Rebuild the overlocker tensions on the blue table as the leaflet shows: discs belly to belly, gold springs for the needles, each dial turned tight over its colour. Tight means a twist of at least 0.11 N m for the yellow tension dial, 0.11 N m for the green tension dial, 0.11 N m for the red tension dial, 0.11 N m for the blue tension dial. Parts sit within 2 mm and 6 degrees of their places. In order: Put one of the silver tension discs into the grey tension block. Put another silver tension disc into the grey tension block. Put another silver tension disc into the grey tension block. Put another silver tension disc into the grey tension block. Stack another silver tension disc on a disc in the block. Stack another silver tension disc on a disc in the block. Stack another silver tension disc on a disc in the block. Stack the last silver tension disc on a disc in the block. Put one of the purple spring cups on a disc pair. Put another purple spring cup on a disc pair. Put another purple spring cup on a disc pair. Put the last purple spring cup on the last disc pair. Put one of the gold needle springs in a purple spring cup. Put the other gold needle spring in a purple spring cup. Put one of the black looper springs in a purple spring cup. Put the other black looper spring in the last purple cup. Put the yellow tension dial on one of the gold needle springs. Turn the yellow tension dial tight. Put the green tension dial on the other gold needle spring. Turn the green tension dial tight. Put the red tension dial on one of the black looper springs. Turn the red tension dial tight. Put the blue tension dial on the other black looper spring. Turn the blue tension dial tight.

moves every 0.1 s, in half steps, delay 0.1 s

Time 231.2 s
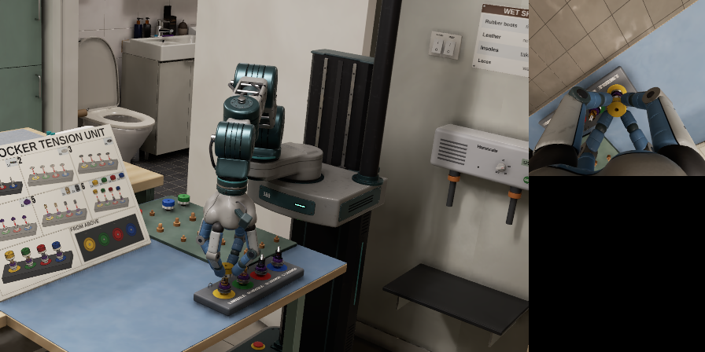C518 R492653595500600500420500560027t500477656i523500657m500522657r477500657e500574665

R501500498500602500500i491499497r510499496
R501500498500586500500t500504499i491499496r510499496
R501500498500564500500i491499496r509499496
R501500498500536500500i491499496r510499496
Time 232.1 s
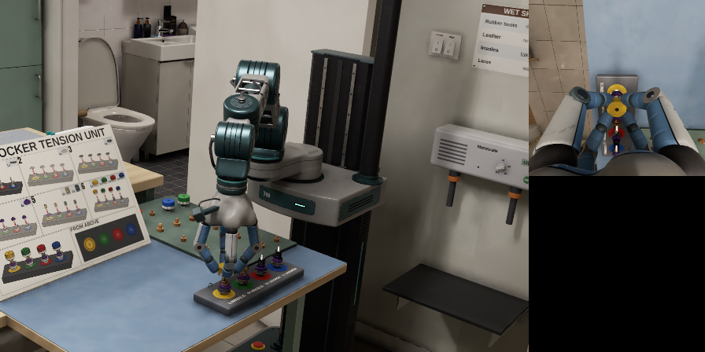C518 R492653595501600500485500599027t500477657i523500657m500522657r477500657e502572665

Rt500499500i499500500m500499500r499500500
R500500500500500500500t500498500i502500500m500502500r498500500
Rt500496500i504500500m500504500r496500500
hold
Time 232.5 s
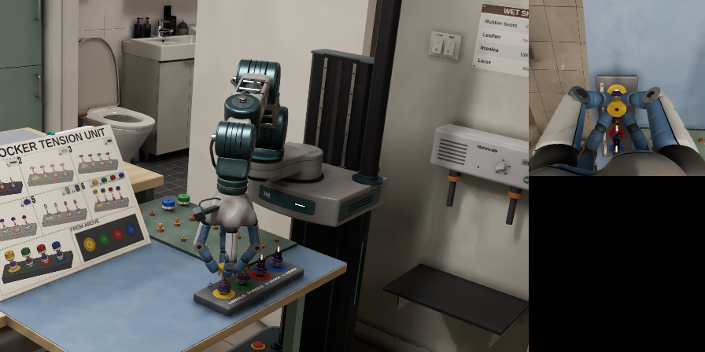C518 R492653595500600500485500599031t500475657i525500657m500525658r475500657e502572665

Rt500499500
R500500500t500499500i502500500m500502500r498500500
hold
R500500500500488500500e496508502
R500500500500464500500i501500500m500501500
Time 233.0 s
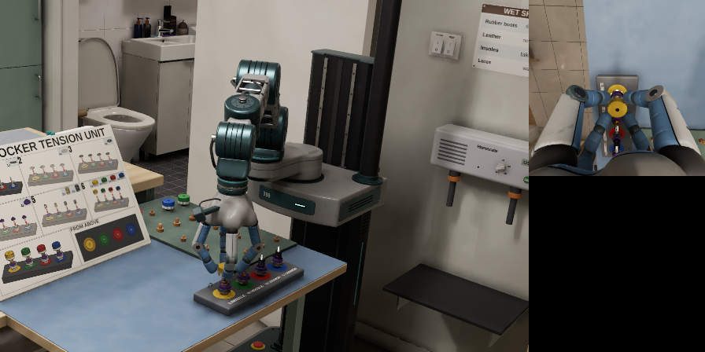C518 R493653595500600500482500598037t500472657i528500657m500528657r472500657e502573665

R499500502500436500500
R500500500500410500500
R500500500500394500500t500499501
R500500500500390500500
